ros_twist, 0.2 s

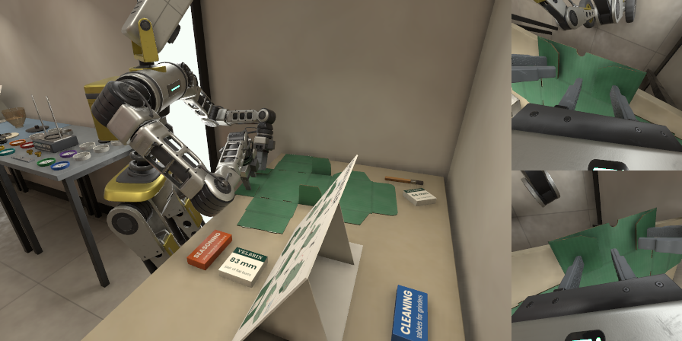R 311 98 33, 11 40 -91, 25 87 42, 51. L 345 216 34, -11 -40 -91, 24 88 -42, 52. Base. Camera 420 -877 548, -8 90 -43, 100 7 -4

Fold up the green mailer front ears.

right_twist: {linear: {x: 0.001, y: 0.002, z: -0.012}, angular: {x: -0.01, y: 0.02, z: 0.00}}
right_gripper: {position: 0.048}
left_twist: {linear: {x: 0.000, y: -0.006, z: -0.014}, angular: {x: 0.01, y: 0.01, z: -0.02}}
left_gripper: {position: 0.049}
cmd_vel: {linear: {x: 0.000, y: 0.000}, angular: {z: 0.00}}
